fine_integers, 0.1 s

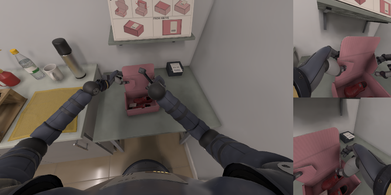R 574 -52 182, 46 38 -81, 69 -72 6, 52, tips 15 16 124, 21 86 125, 6 80 125, -10 40 66, -21 39 60. L 613 89 185, 18 -75 -64, -97 -4 -23, 2, tips 15 -36 123, 22 -55 123, 7 -50 125, -10 -43 56, -22 -42 51. Base. Head -3 54. Camera 123 -4 672, 59 -3 -81, -5 -100 0
57376,-5240,18228,-26100,-10796,-8852,5216,1466,1569,12423,2145,8605,12530,646,7966,12508,-969,3992,6631,-2139,3892,5967,61290,8924,18471,17203,-18345,10353,191,1511,-3551,12342,2237,-5507,12316,697,-4976,12533,-985,-4278,5578,-2197,-4172,5087,0,0,0,-525,9427

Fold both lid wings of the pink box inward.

57502,-3688,18179,-25682,-11475,-8732,4771,1476,1484,12422,2297,7537,12533,656,7947,12517,-973,4004,6562,-2121,3893,5981,61294,8671,18434,17184,-18315,10366,41,1444,-5336,11681,2216,-5121,12172,421,-3351,11503,-993,-4291,5545,-2167,-4174,5092,9,0,6,-544,9434
